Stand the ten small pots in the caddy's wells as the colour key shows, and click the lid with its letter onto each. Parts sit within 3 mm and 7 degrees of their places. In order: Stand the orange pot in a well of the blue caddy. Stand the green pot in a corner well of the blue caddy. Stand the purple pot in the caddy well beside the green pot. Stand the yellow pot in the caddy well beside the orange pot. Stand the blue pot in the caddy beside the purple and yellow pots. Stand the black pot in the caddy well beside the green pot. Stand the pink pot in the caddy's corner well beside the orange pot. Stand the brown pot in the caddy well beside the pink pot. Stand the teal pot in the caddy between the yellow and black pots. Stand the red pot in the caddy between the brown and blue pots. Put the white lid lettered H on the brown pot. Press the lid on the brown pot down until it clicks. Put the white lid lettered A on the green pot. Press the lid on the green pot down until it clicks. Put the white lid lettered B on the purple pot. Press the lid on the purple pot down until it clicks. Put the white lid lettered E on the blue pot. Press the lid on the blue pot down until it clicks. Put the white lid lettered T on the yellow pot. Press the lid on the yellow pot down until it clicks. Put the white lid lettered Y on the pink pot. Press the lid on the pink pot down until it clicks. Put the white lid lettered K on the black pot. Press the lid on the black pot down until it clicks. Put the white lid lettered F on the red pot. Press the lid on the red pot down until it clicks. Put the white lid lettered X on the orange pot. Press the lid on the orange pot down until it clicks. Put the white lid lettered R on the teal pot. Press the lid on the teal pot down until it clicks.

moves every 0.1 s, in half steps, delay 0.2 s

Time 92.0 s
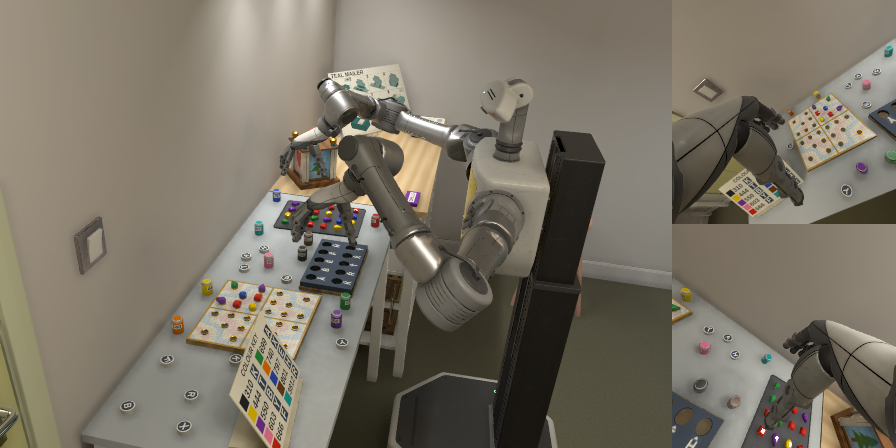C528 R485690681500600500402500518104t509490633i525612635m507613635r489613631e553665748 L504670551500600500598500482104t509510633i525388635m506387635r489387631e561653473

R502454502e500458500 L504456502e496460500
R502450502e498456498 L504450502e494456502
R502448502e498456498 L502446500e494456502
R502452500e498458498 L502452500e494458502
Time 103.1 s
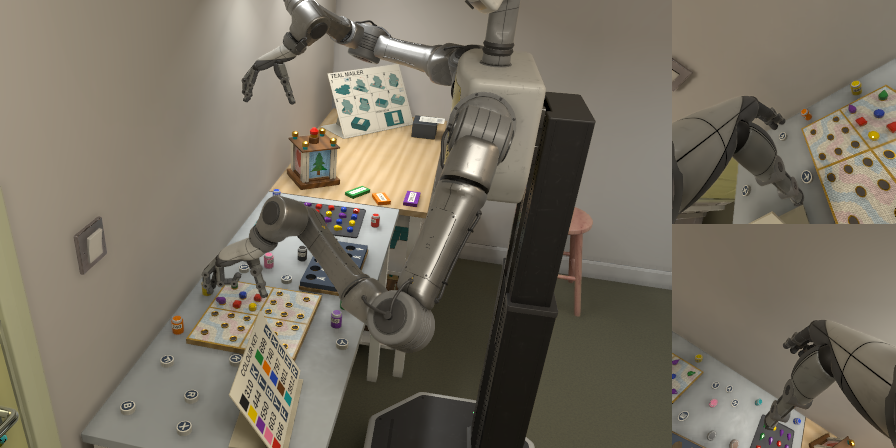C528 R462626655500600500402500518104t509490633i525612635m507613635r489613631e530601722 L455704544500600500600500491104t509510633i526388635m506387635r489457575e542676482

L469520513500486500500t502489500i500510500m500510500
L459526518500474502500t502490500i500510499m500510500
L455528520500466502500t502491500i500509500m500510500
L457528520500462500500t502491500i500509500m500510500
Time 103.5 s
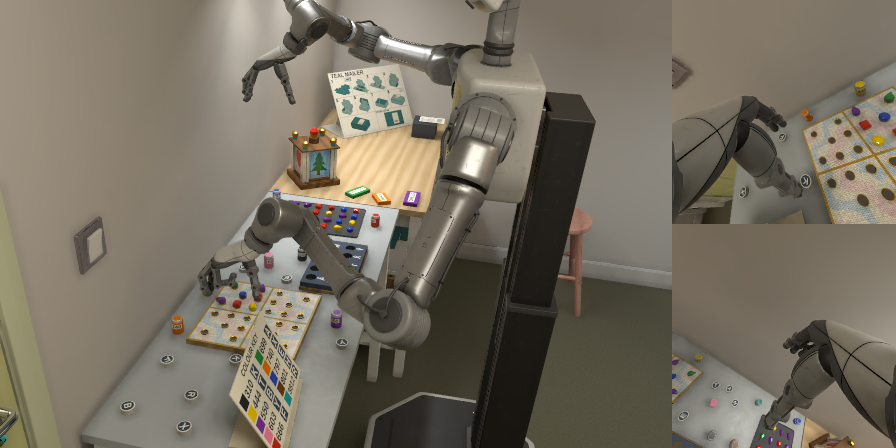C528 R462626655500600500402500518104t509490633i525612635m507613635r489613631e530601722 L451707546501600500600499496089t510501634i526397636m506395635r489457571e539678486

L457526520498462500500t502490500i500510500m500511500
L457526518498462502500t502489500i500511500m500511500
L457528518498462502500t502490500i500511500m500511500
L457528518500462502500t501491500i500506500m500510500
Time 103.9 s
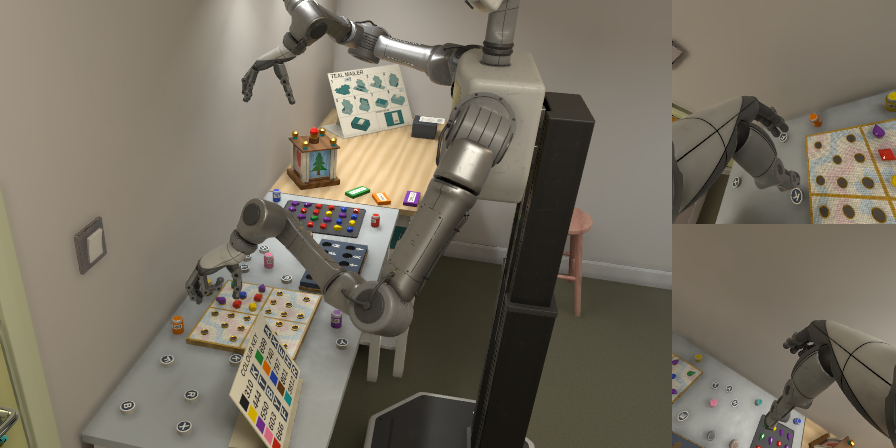C528 R462626655500600500402500518104t509490633i525612635m507613635r489613631e530601722 L441713550501600500597499522064t512489634i526409636m506408635r489457571e533682501

L457526518500462502500t500498500i500505500m500505500
L457526518498462502500t500498500i500504500m500503500e457488568
L457526518498462502500i500502500
L457526516500462502500t501490498i499505499m500506498r500499498
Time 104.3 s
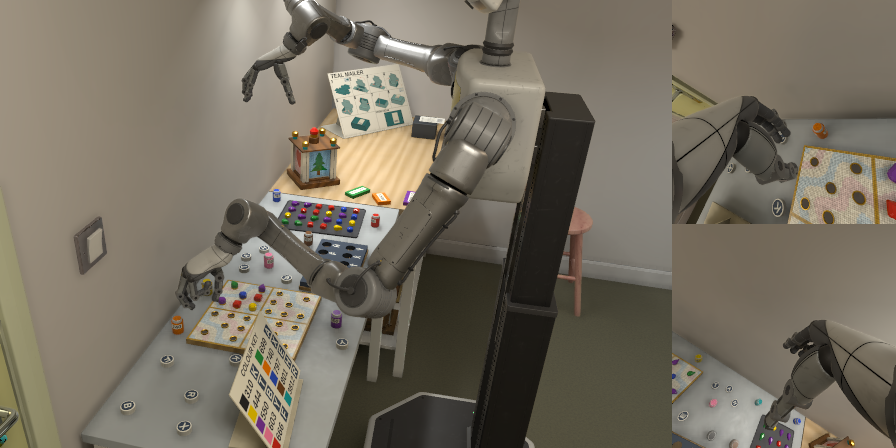C528 R462626655500600500402500518104t509490633i525612635m507613635r489613631e530601722 L431720554501600501587499549042t514478634i526419636m506421635r489457571e526683516

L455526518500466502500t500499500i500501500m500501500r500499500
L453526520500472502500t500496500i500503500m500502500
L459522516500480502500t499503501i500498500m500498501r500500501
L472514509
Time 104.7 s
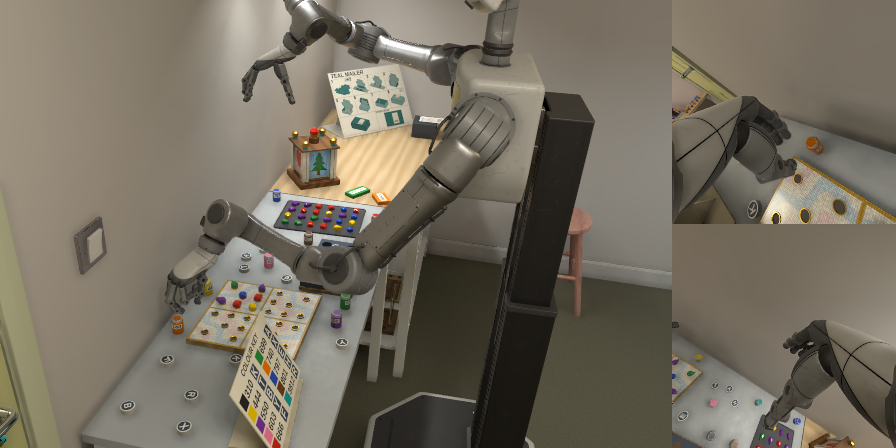C528 R462626655500600500402500518104t509490633i525612635m507613635r489613631e530601722 L421726558500600500571500570032t515473633i525424635m506425634r489456570e516679531

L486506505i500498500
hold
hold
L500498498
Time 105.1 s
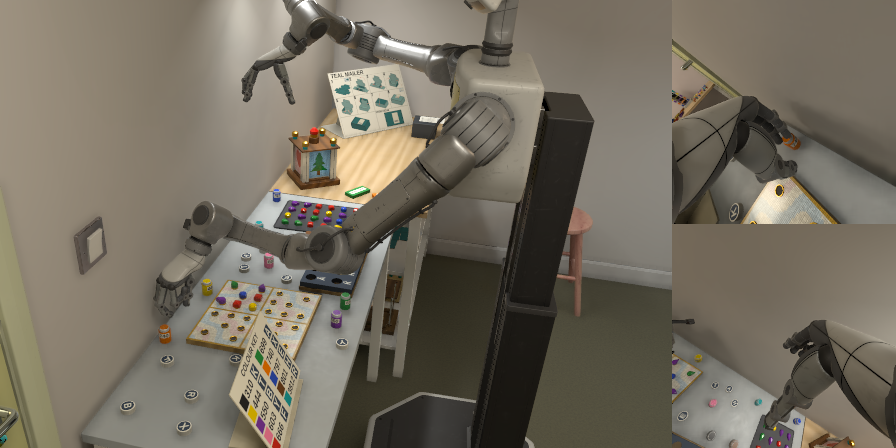C528 R462626655500600500402500518104t509490633i525612635m507613635r489613631e531601722 L414730561500600500564500577037t514476634i525422635m506423635r489456571e510673540

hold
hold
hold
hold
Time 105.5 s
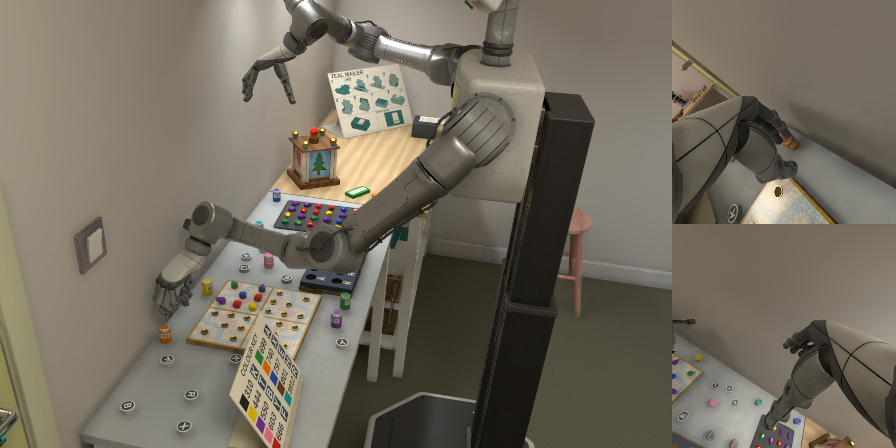C528 R462626655500600500402500518104t509490633i525612635m507613635r489613631e531601722 L414730561500600500565500576037t514476634i525422635m506423635r489456571e510673540

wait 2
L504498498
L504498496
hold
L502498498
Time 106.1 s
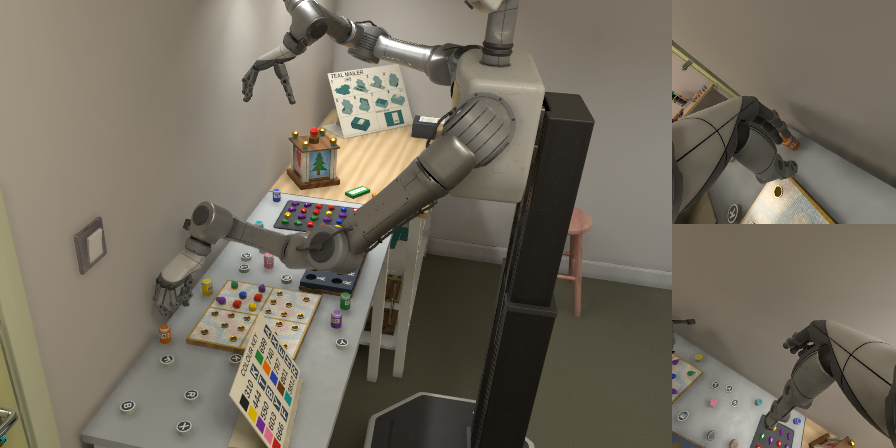C528 R462626655500600500402500518104t509490633i525612635m507613635r489613631e531601722 L414730561500600500565500576037t514476634i525422635m506423635r489456571e510673540

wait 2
L499496486502500504500
L495496470506500508500
L492498456513500513500
L492500452515500515500
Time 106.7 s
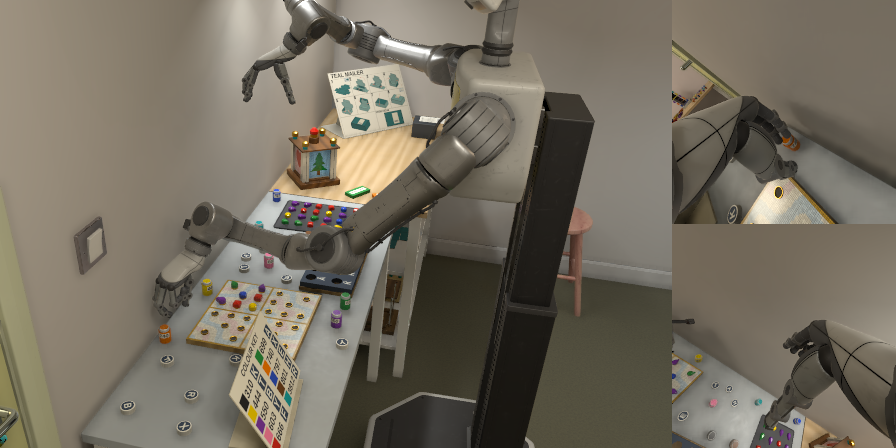C528 R462626655500600500402500518104t509490633i525612635m507613635r489613631e531601722 L413730560499600501565500576037t514476634i525422635m506423635r489456571e511674539

L494500462508500510500
L497500478502500504500
L500500490
hold
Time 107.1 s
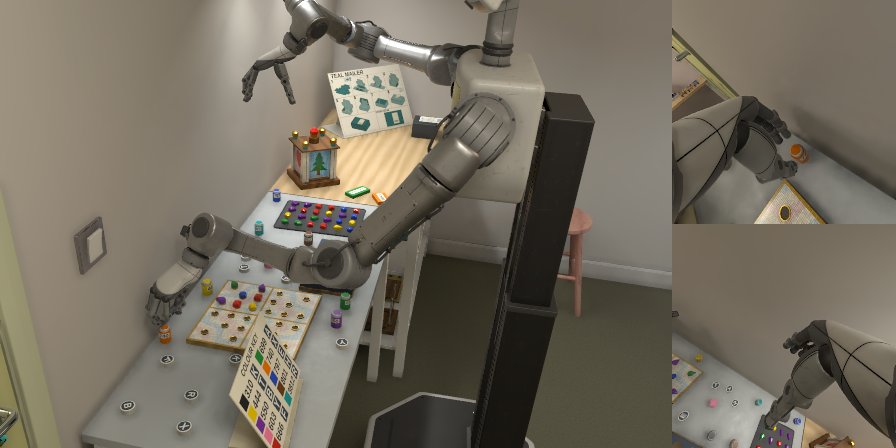C528 R462626655500600500402500518104t509490633i525612635m507613635r489613631e531601722 L411730551490599509565500576037t514476634i525422635m506423635r489456571e514677530

L502498498
hold
hold
L496514500
L488530503
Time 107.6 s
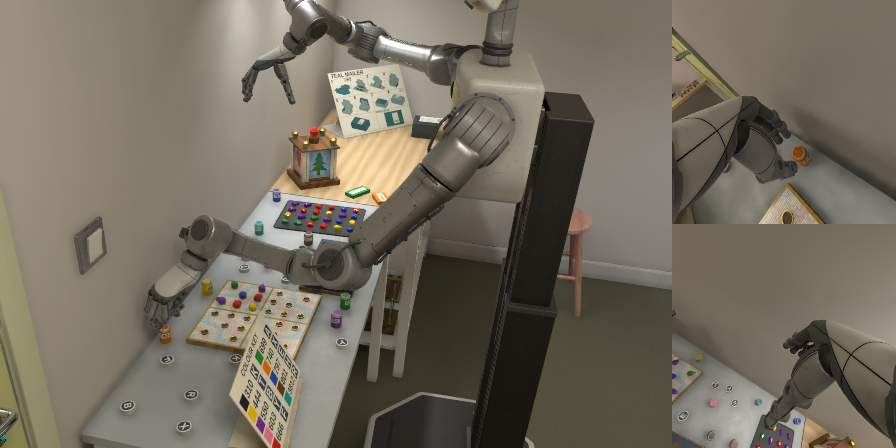C528 R462626655500600500402500518104t509490633i525612635m507613635r489613631e531601722 L411730550490599508565500576037t514476634i525422635m506423635r489456571e515677529

L490538504
L496538502t500498500i500501500m500502500
L500528500502500502500t501495500i500504500m500505500
L504516498t501495500i500504500
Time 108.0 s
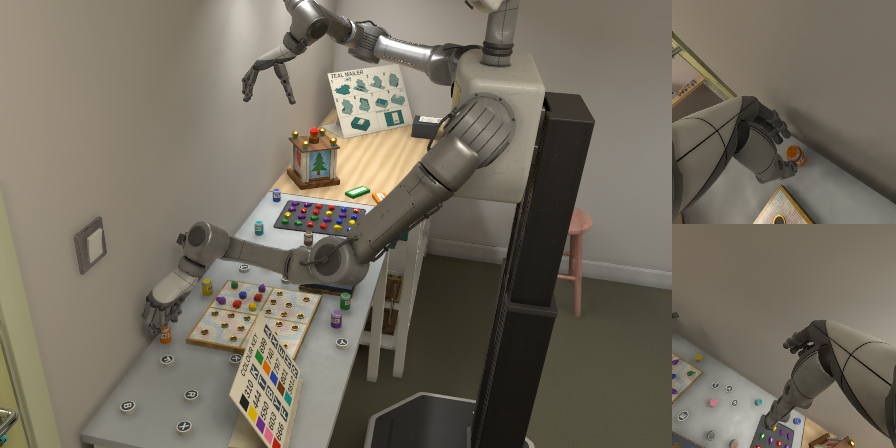C528 R462626655500600500402500518104t509490633i525612635m507613635r489613631e531601722 L409735551490599508565500576037t514476634i525422635m506423635r489456571e513676532

Lt501495500i500505500m500505500
Lt501496500i500504500m500505500
Lt501496500i500505500m500505500
Lt500501500i501500500m500505500
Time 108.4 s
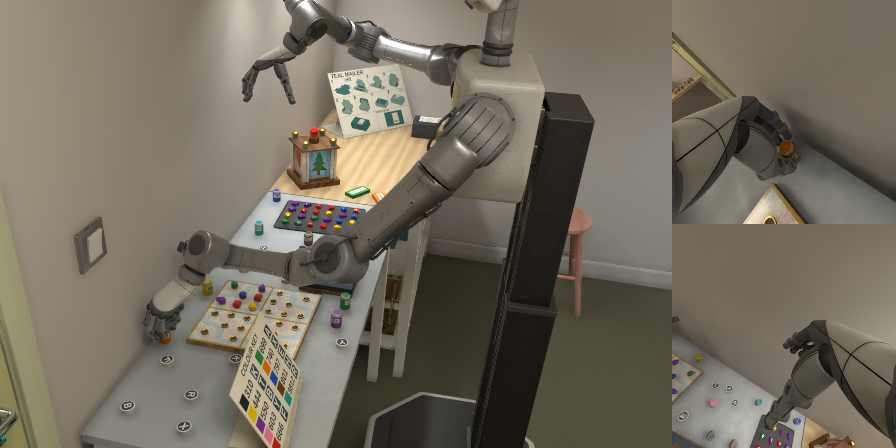C528 R462626655500600500402500518104t509490633i525612635m507613635r489613631e531601722 L408741551489599509565500576027t515471634i525427635m506428635r489456571e513676534

Lt500497499i500501499m500501499
Lt501489497i499504499m500503498r500500498
Lt501486497i499506499m500504498r500500497
Lt501488497r500500497
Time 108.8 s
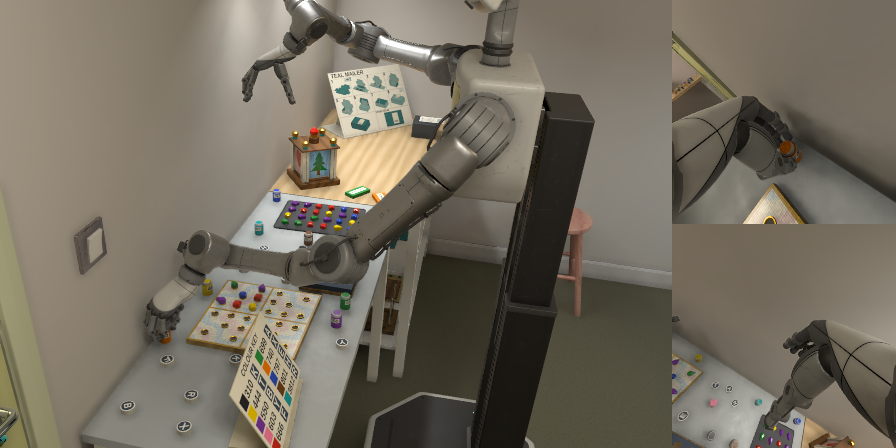C528 R462626655500600500402500518104t509490633i525612635m507613635r489613631e531601722 L408741551489599509565500576024t515470634i526429635m506432636r489456571e513676534

L502496500t501489497i499507498m500506498r500500497e490490500
L502482500t501489497r500500497
L504462500t501488497r500500497
L514440507t501488497r500499497
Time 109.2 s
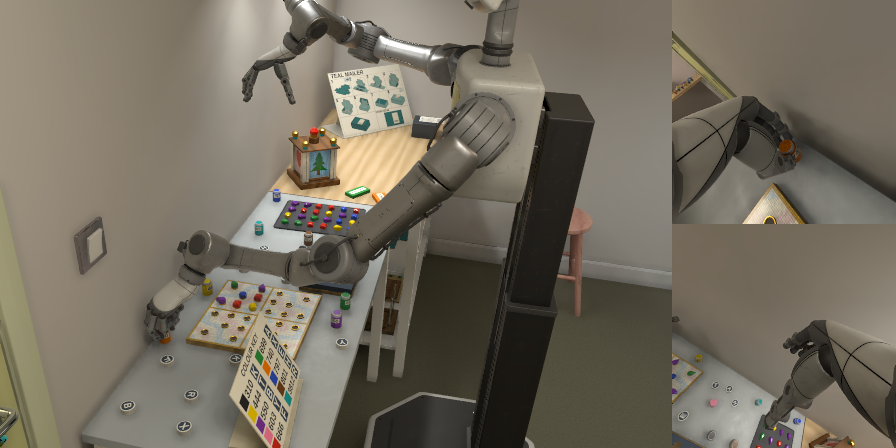C528 R462626655500600500402500518104t509490633i525612635m507613635r489613631e531601722 L408741551489599509565500576021t516468634i526429635m506431635r489456568e513676533

L529428521500504500500t501486496i499507498m500506497r500499497
L552440544500510500500t501485496i499508498m500507497r500499497
L573464561500518500500t501484495r500499497
L583482572500526498500t501484495e544532492
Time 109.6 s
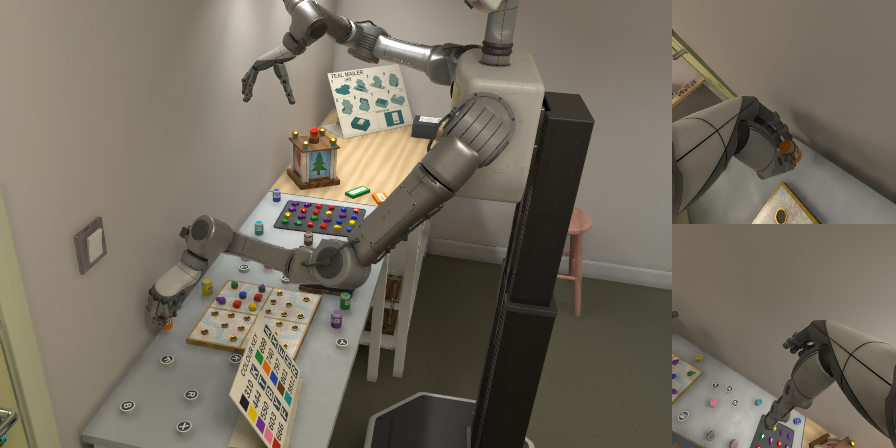C528 R462626655500600500402500518104t509490633i525612635m507613635r489613631e531601722 L411729553489599510565500576021t516468634i526430635m506432635r489455564e515677530

L587492574500532498500t501484495r500499499e544530490
L587496574500536498500t501484495r500499499e546528490
L587496574500538500500t501485495e544524492
L585496572500536500500t501485495e540520494
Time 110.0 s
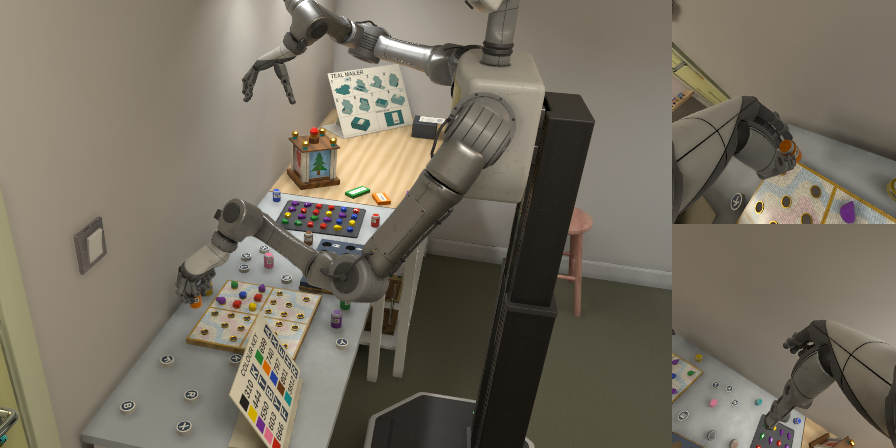C528 R462626655500600500402500518104t509490633i525612635m507613635r489613631e531601722 L428724568491599511578500563021t516467634i526429635m507432635r489454561e525684527

L585496574500536498500t501485495e534518496
L587496574500538498500t501485496i499509498e530516499
L587498574502538498500t501485496e530514499
L587498574502536498500t501485496e526510501
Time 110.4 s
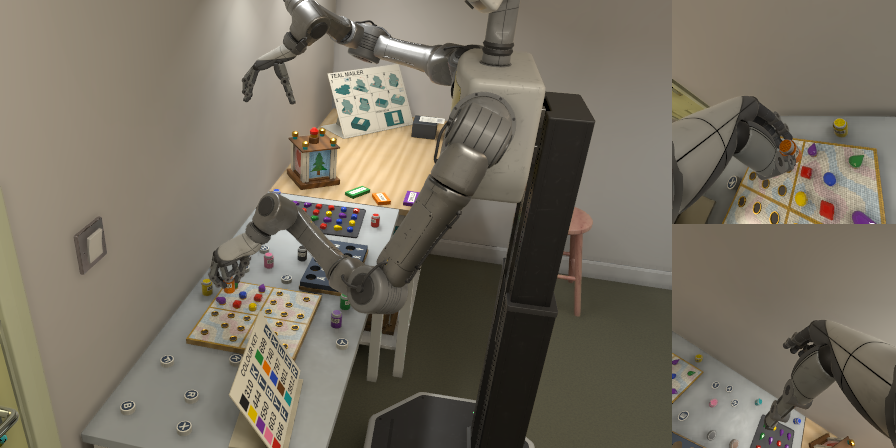C528 R462626655500600500402500518104t509490633i525612635m507613635r489613631e530601722 L443723582493599512590501543021t516467634i526429635m507432635r489453560e534689525

L585496574500536500500t501484495
L585496572500538500500t501484495
L585496574502538498500t501484495
L587496574502536498500t501485495e511506512
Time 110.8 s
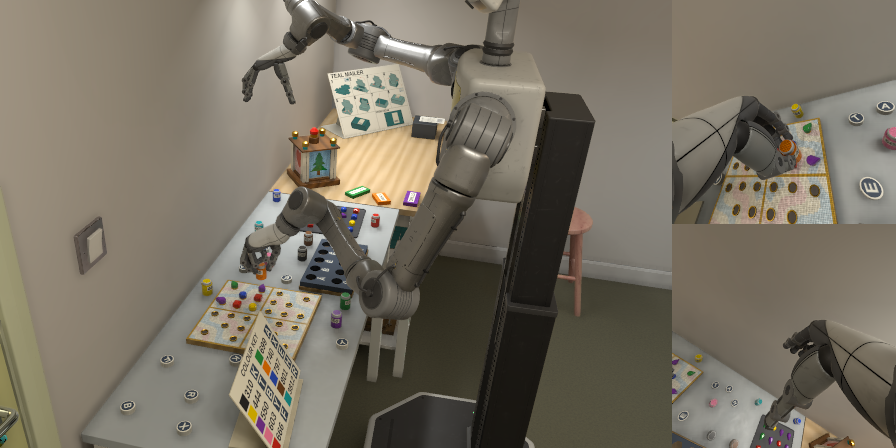C528 R462626655500600500402500518104t509490633i525612635m507613635r489613631e530601722 L464723600497599513599501514020t516468634i526430636m507432635r489453560e541692525

L587496574502536498500t501485495e488496505
L585496572500538500500t501485496e472490501
L583494572500538500500t501485496i498509497e479492513
L585496572502536498500t501485496e491498524
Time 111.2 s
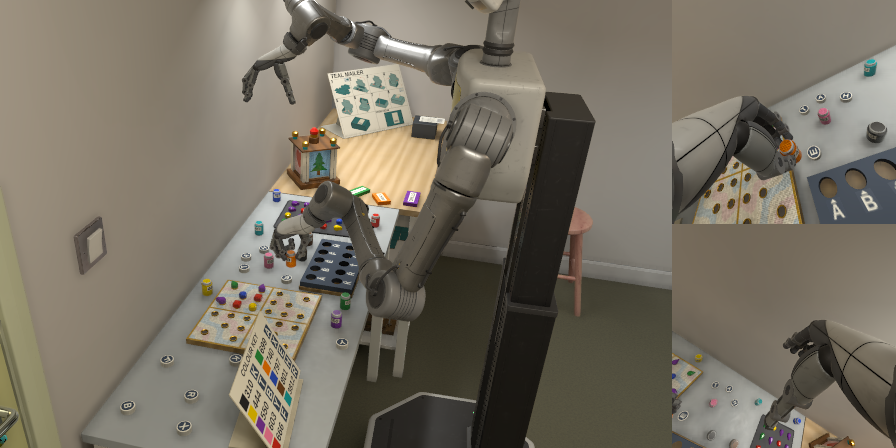C528 R462626655500600500402500518104t509490633i525612635m507613635r489613631e530601722 L483722616501599514599500487020t516468633i526430636m507432635r489453560e543693527

L585496574502534498500t501484496
L585498572502530498500t501484496
L581502568502524498500t501484496
L571508557500516500500t501484496
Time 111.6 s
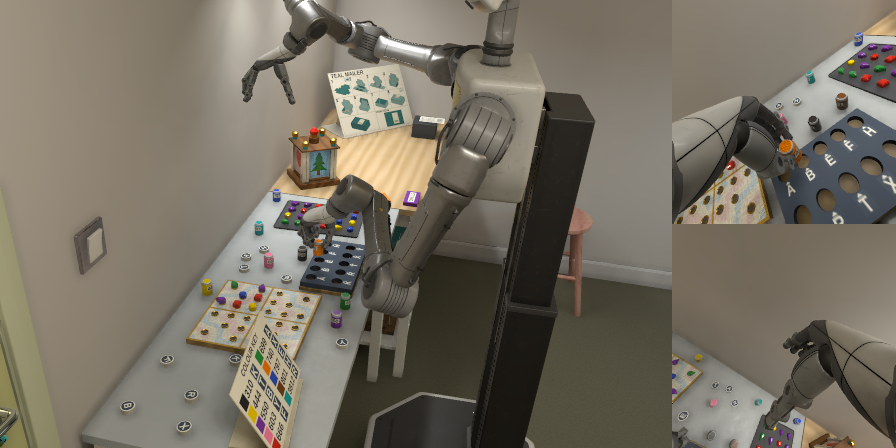C528 R462626655500600500402500518104t509490633i525612635m507613635r489613631e530601722 L501722632505599512592501462021t516468634i526430635m507432635r489453560e541693532

L556510546500508500500t501484496e512502536
L537508530t501484495
L521506515t501484495
L510504506t501484495
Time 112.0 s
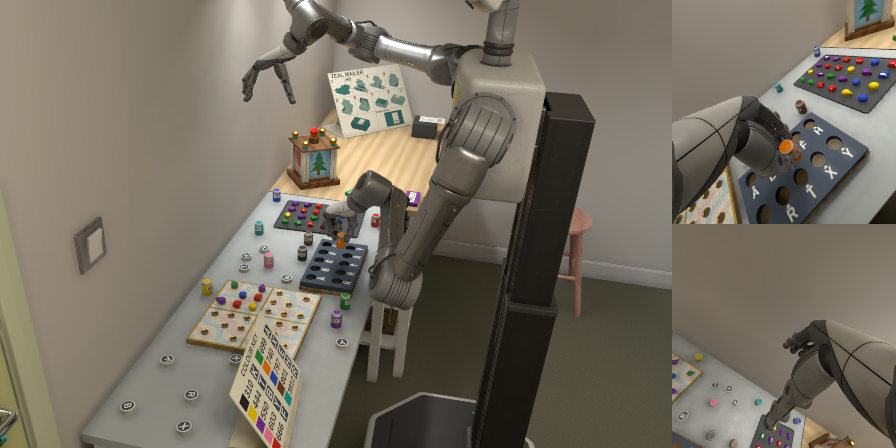C528 R462626656500600500402500518104t509490633i525612635m507613635r489613631e530601722 L516723645506599511587500450021t516468634i526430635m507432635r489453560e544694541

Lt501484495
Lt501484496
L502498498t501484496
Lt501484496m500507498
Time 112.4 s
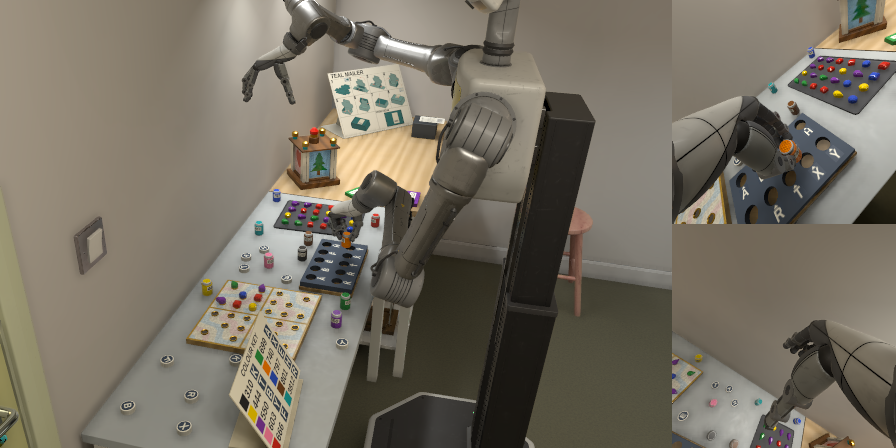C528 R462626655500600500402500518104t509490633i525612635m507613635r489613631e530601722 L518725647507599512587500450021t516468634i526430635m507432635r489453560e546694543

Lt501484495
Lt501484495
Lt501484495
L502500500t500484495
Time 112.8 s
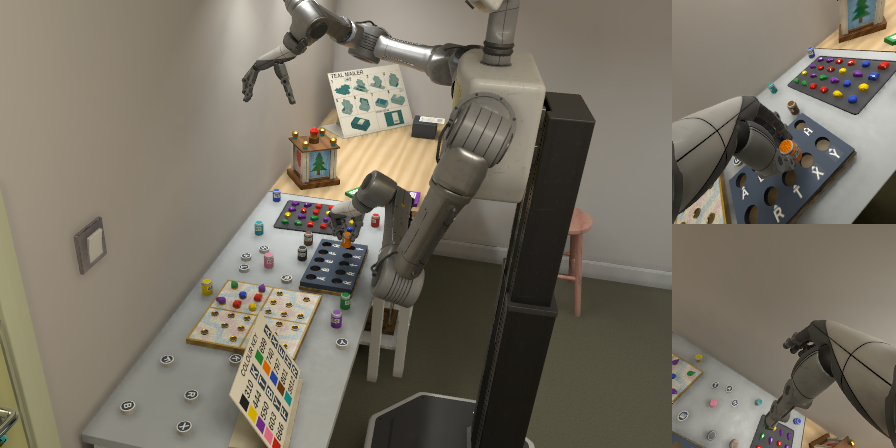C528 R462626655500600500402500518104t509490633i525612635m507613635r489613631e530601722 L519725648507599512587500450021t516468634i526430635m507432635r489453560e546694543

L504512506500502500500t500484495
L508526510t500484495
L506534508t500484495
L504536506t500484495
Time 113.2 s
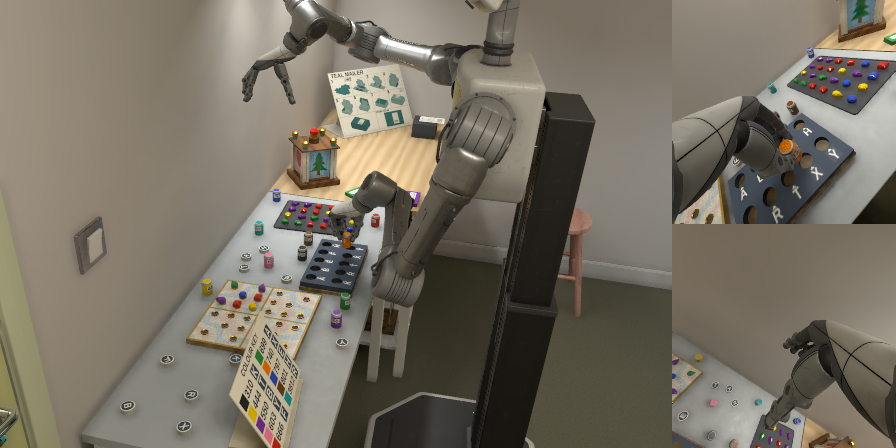C528 R462626655500600500402500518104t509490633i525612635m507613635r489613631e530601722 L519726648507599512586500450020t516468634i526430635m507432635r489453560e546694543

L504530502t500484495
L502524498t500484495
L502518498502500500500t500484495
L502518496t500488497i499506498m500505498
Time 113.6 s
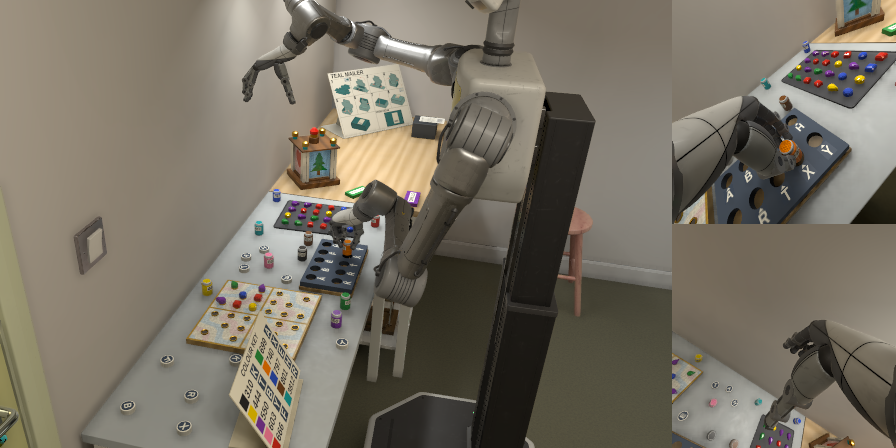C528 R462626655500600500402500518104t509490633i525612635m507613635r489613631e530601722 L520733650507599511586500449020t516468634i526430635m507432635r489453560e548695544

L502516498t500496499i500502499m500502499
L502510498t500501500i500499500m500499500e492498500
L502504498
Li500499500m500499500
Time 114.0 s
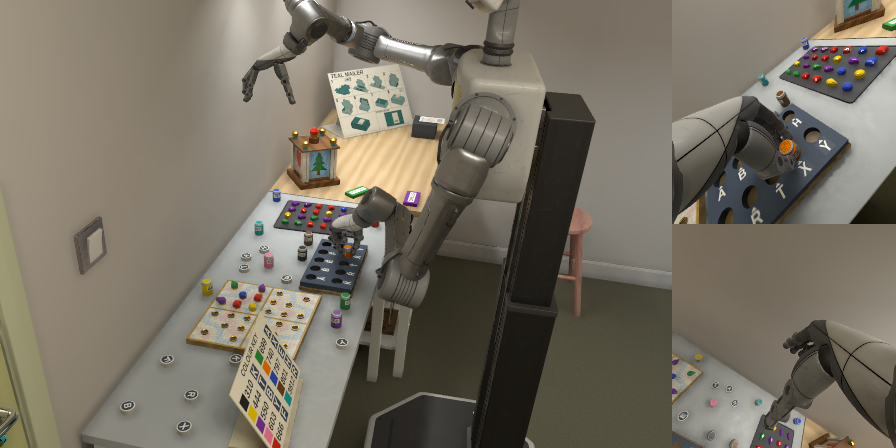C528 R462626655500600500402500518104t509490633i525612635m507613635r489613631e530601722 L520738650507599512586500449021t515468634i526430635m507432635r489453560e549695543

Lt500501500i500499500m500499500
Lt500502500i500497500m500496500
Lt499507500i500494500m500491500r500501503
Lt499506500m500493500r500503506
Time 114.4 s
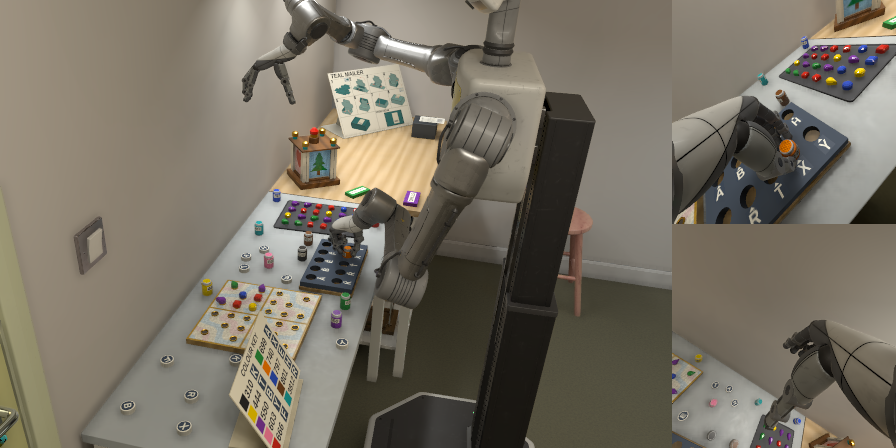C528 R462626655500600500402500518104t509490633i525612635m507613635r489613631e530601722 L520738650507599512586500449025t515470634i526428635m507430635r489453560e548695543

L500498498r500503507
Lt500501500i499500500r500502507
Lr500500505
hold
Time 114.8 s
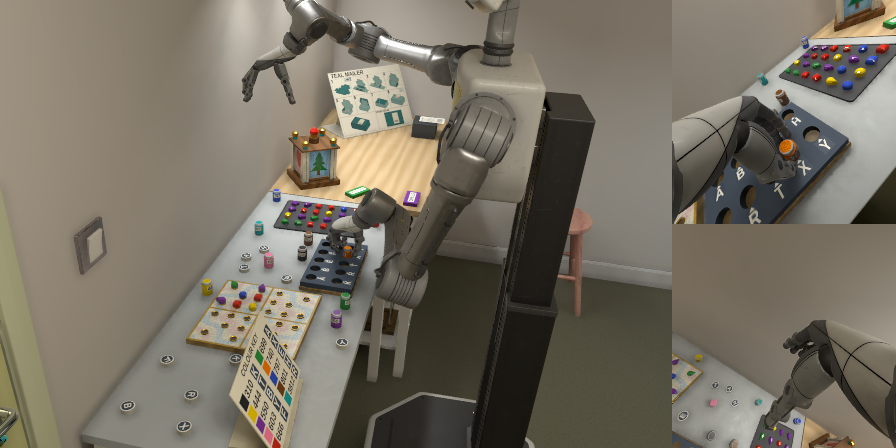C528 R462626655500600500402500518104t509490633i525612635m507613635r489613631e530601722 L520738650507599512586500449038t514476634i526422635m507423635r489457567e548695543

hold
L500484500r500500501
L502466496
L501452478
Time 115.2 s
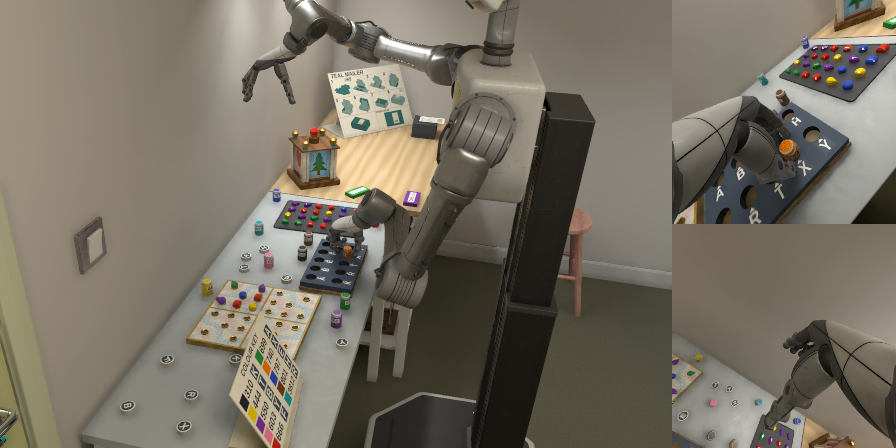C528 R462626655500600500402500518104t509490633i525612635m507613635r489613631e530601722 L520738650507599512586500449038t514477634i525423635m507422635r489456571e548695543

L500446456498500500500
L501458428496500502500e490500448
L500476406494500504500e493498426
L499490396492500504500e500496416
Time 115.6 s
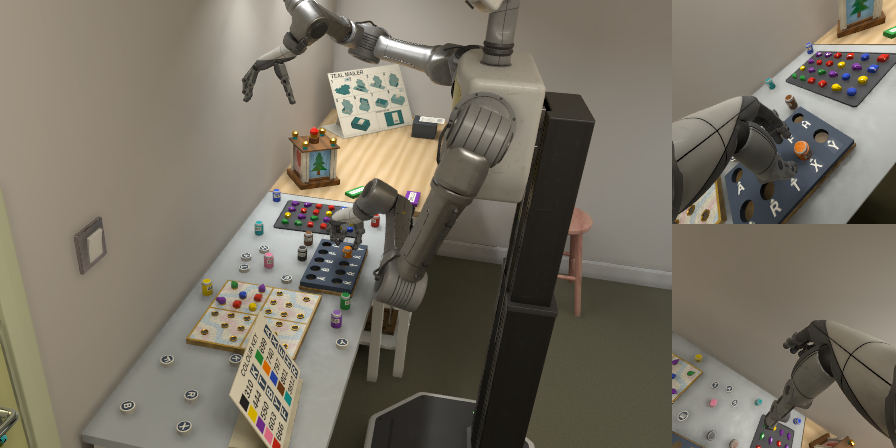C528 R462626656500600500402500518104t509490633i525612635m507613635r489613631e530601722 L519729646507599512586500449038t514477634i525423635m507422635r489456571e547695540

L499498396490500504500e504494414
L501504396490500504500e506490412
L499504396492500504500e508486410
L499508398492500502500e510482409
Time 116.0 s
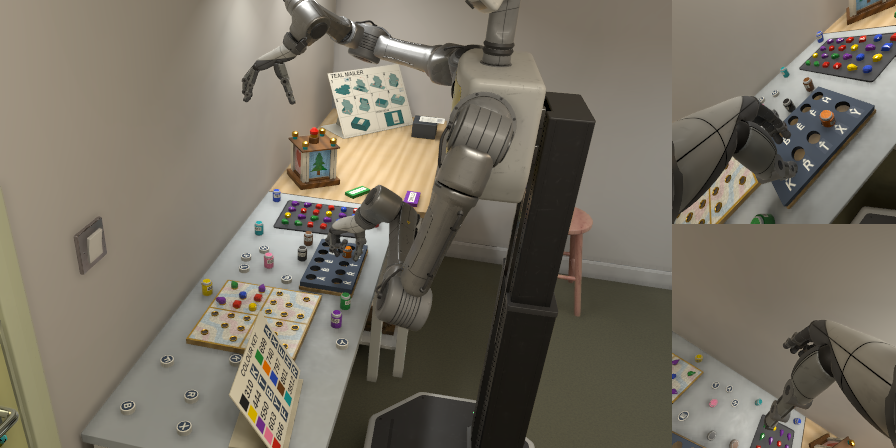C528 R462626655500600500402500518104t509490633i525612635m507613635r489613631e530601722 L519726622503600506586501450038t514476634i525423635m507422635r489456571e548694522

L500510404492500502500e510478415
L500512420494500502500e511478427
L501514438e509480444
L500512458
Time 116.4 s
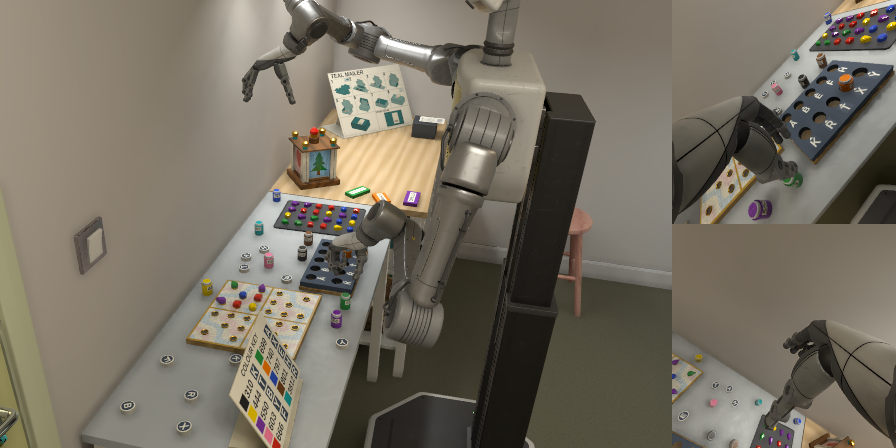C528 R462626655500600500402500518104t509490633i525612635m507613635r489613631e530601722 L518728601501600501586500449038t514476634i525423635m507422635r489456571e550691502

L501506476
L502504490
L502502496
hold
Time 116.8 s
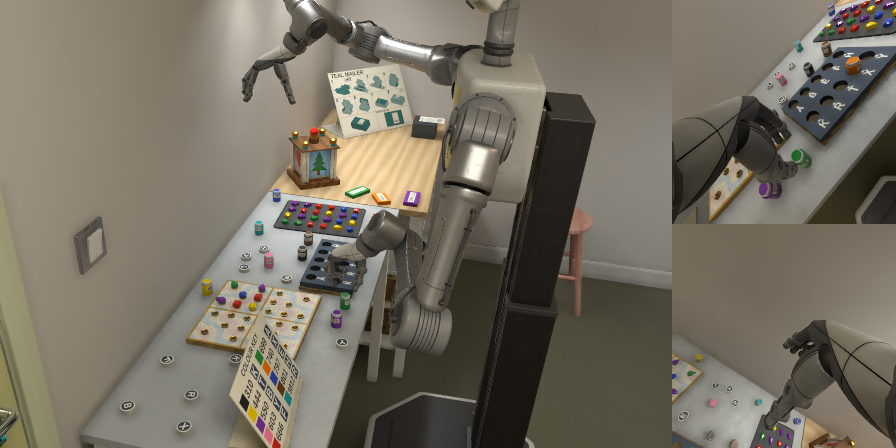C528 R462626655500600500402500518104t509490633i525612635m507613635r489613631e530601722 L518730593501600501586500449038t514476634i525423635m507422635r489456571e552687493

hold
hold
L502516500
L502534502498500502500
L502542502
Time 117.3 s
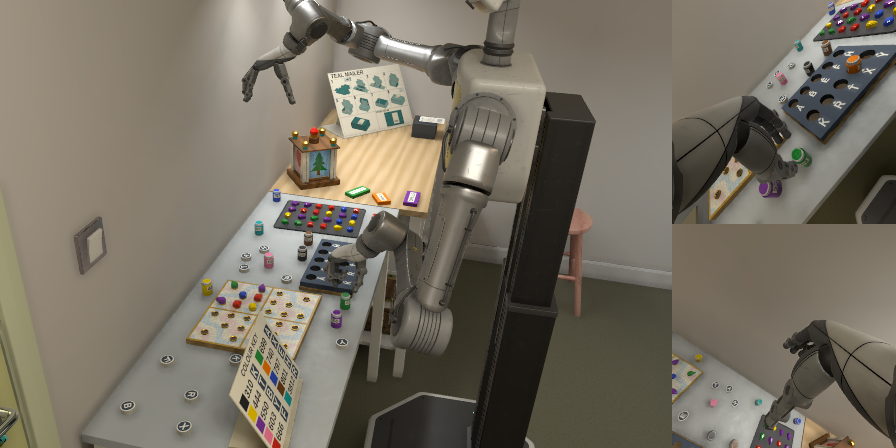C528 R462626655500600500402500518104t509490633i525612635m507613635r489613631e530601722 L518731593500600501586500449038t514476634i525423635m507422635r489456571e553687492

L502540500t500498500m500502500
L500528498t501495500i500504500m500505500e500500500
L500516498t501495500m500505500e496498498
L502508498t501495500i500504500m500505500e496498500
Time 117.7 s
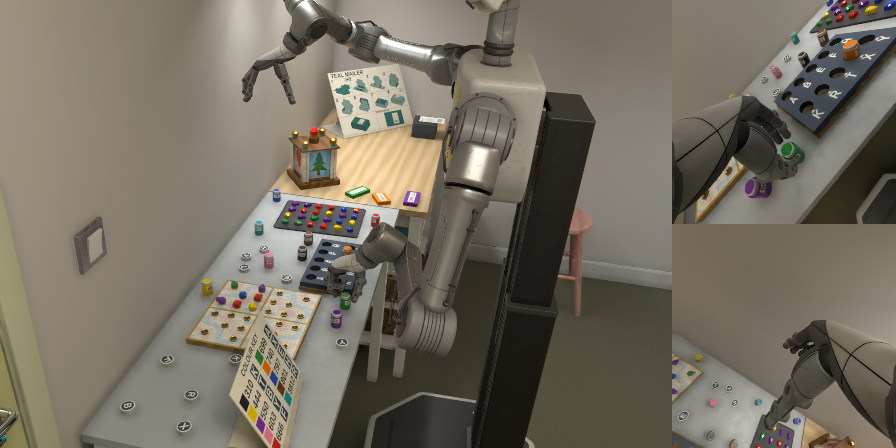C528 R462626655500600500402500518104t509490633i525612635m507613635r489613631e530601722 L518739593500600499586500449037t514476634i525423635m507423635r489456571e555688493

Lt501496500i500504500m500505500
Lt501496500i500504500m500505500
Lt500501500i500504500m500505500
Lt500497499i500501500m500502499
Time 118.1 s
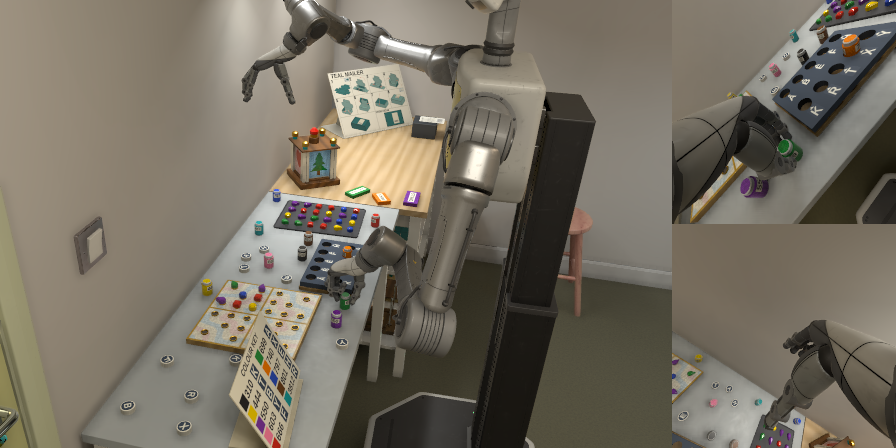C528 R462626655500600500402500518104t509490633i525612635m507613635r489613631e530601722 L518741593500600500586500449024t515470634i525428635m507430636r489456571e555688493

Lt501489497i500502499m500503498r500500498
Lt502482495i499505498m500505497r500500497
Lt501483495i499507498m499507497r500500497
L502496500t501484496i499508498m499509497r500500497
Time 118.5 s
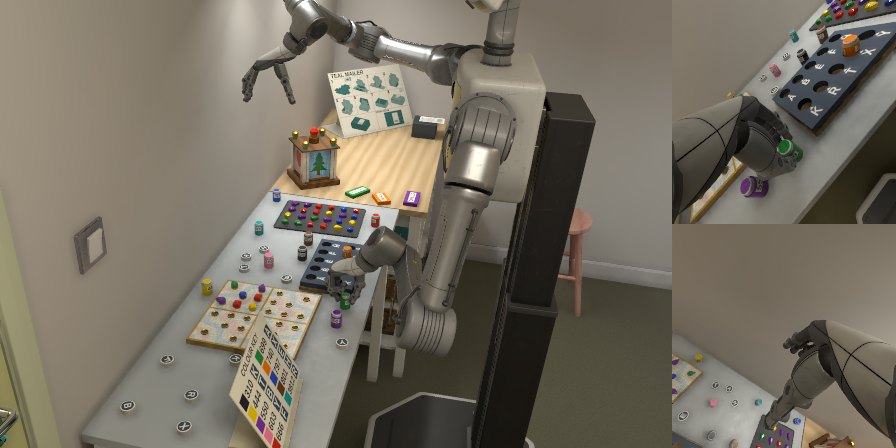C528 R462626655500600500402500518104t509490633i525612635m507613635r489613631e530601722 L518741593500600500586500449022t515469634i526429635m507431635r489456570e555688493

L502482500t501485496r500500497
L500464500t501485496m500508497r500500497
L490440508t501485496i499508498r500499497
L479426521t501485496r500499497e459500524
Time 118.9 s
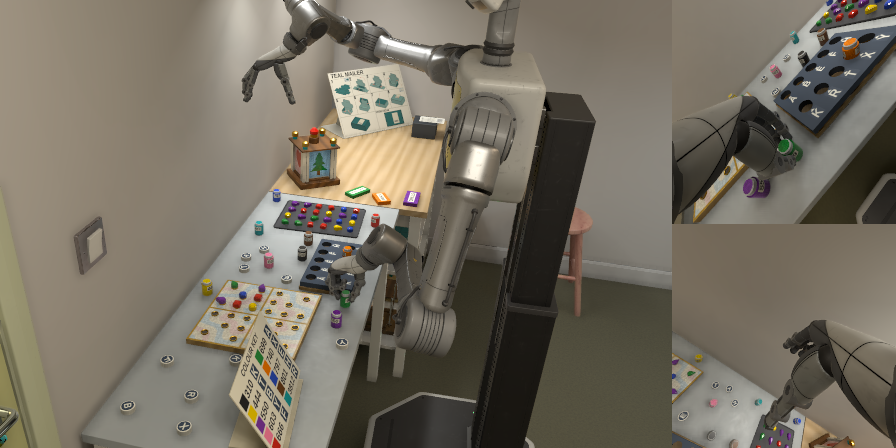C528 R462626655500600500402500518104t509490633i525612635m507613635r489613631e530601722 L518739593500600500586500449021t516468634i525429635m506432635r489456566e555688493

L460434542t501485496r500499497e442502549
L441454563t501485496r500499497e431504569
L429472573t501484496e431500579
L429486573t501484495r500499499e437496577
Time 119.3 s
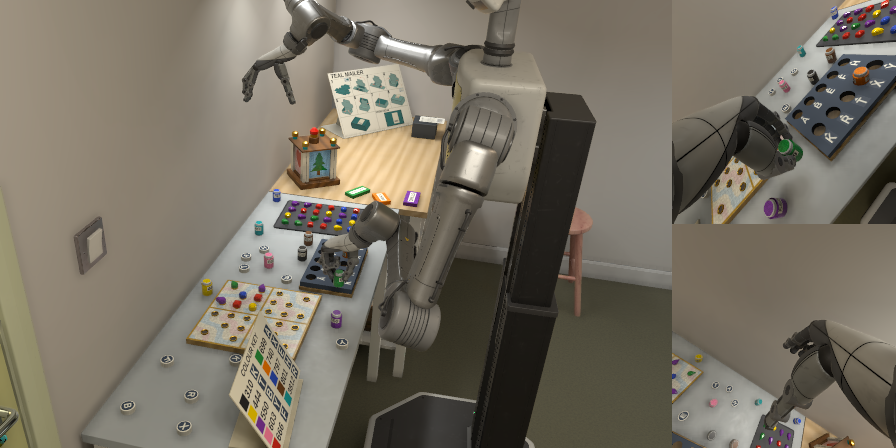C528 R462626655500600500402500518104t509490633i525612635m507613635r489613631e530601722 L512726600500600500586500449021t516468634i525429635m507432635r489455562e547688498

L439496563t501485495r500499499e451494564
L454504548t501485495e466494550
L469506531t501485496e479496531
L483506515t501485496e489498517
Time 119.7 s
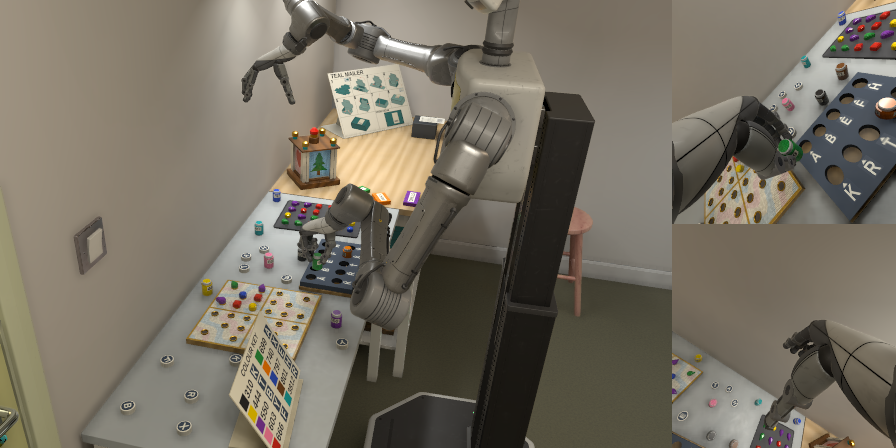C528 R462626656500600500402500518104t509490633i525612635m507613635r489613631e530601722 L497724615500600499586499449021t516468634i526429635m507432635r489454560e534688514

L494504506t500485496e494498506
Lt500485496
L502500498t500485496
L500500498t500485496
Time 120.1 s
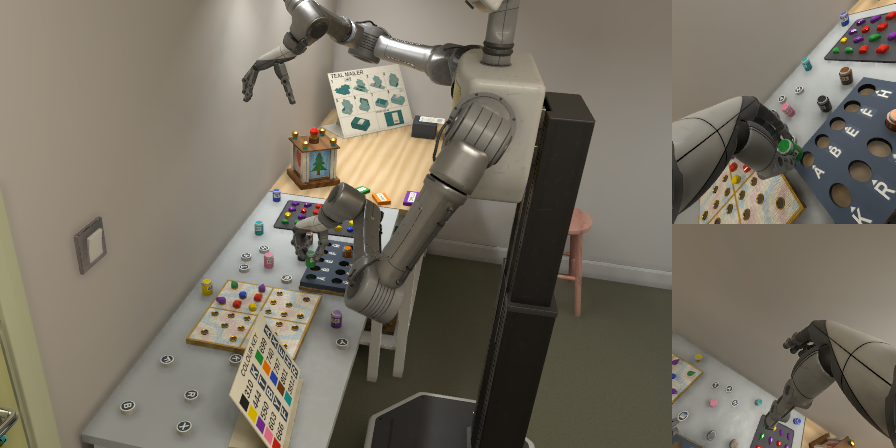C528 R462626655500600500402500518104t509490633i525612635m507613635r489613631e530601722 L493725618500600500586500449021t516468634i525429635m507432635r489454560e532687519

Lt500485496
Lt500485495
Lt500485495
Lt500485496
